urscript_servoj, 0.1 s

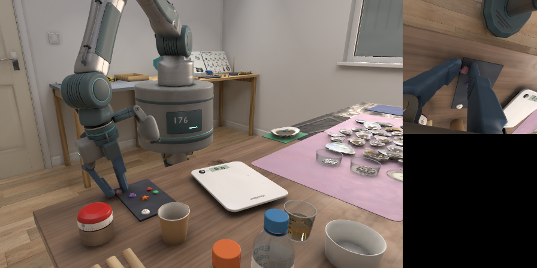R joints 32 57 90 11 42 -58, 524 -270 18, -7 19 -98, -29 93 20, 20. Torso joints 206. Base. Camera 1151 -274 346, -90 31 -31, 33 95 0
servoj([0.5563, 1.0015, 1.5720, 0.1911, 0.7324, -1.0146])
rq_move(199)
set_torso([0.206])
set_base([0.000, 0.000, 0.0000])

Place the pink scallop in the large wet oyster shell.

servoj([0.6001, 1.0835, 1.4202, 0.2757, 0.9600, -1.1017])
set_base([0.000, 0.000, 0.0001])
